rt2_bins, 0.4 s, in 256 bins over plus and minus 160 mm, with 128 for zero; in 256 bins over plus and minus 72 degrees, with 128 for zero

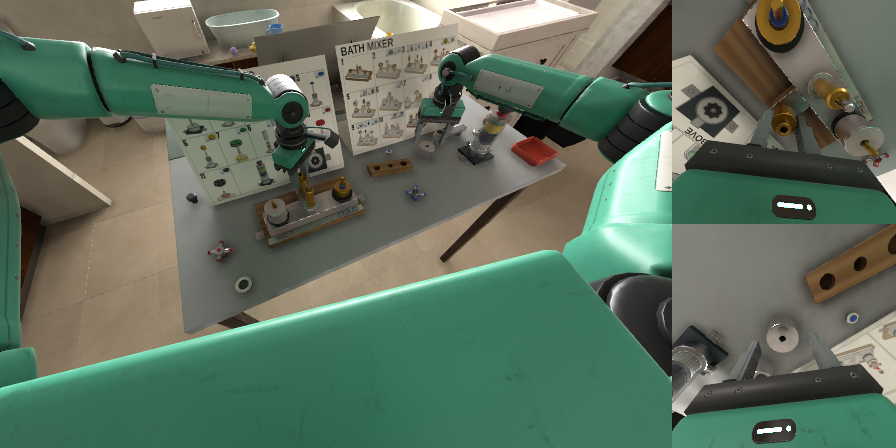R 646 -454 61, -1 0 -100, 32 95 -1, 71. L 552 -27 83, 0 0 -100, -78 63 0, 34. Base. Camera 123 -19 526, 52 -13 -85, -24 -97 0

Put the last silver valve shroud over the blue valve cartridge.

0 128 128 128 128 128 128 90 128 128 128 129 128 48 255 128 128 128
